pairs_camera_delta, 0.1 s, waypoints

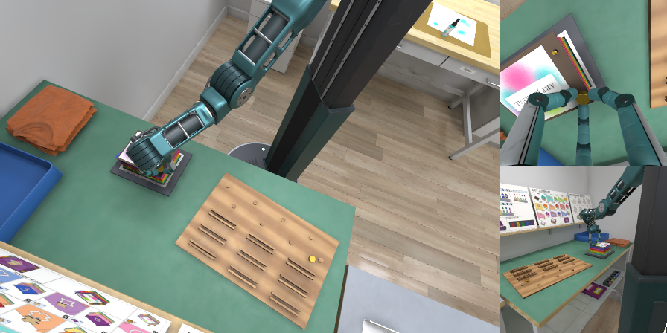R -285 6 808, -16 43 89, 19 90 -40, 19, tips 0 -19 152, 15 9 152, -15 9 152. Base. Camera 863, 15 -43 -89

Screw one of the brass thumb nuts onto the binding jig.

position x=+6 y=-7 z=-21 rotation rx=-0.1 ry=+0.0 rz=+0.0 grip=+8 thumb thumb_x=+0 thumb_y=-4 thumb_z=+0 index index_x=+4 index_y=+3 index_z=+0 middle middle_x=-4 middle_y=+3 middle_z=+0 | base forward=+0 left=+0 turn_left=+0.0
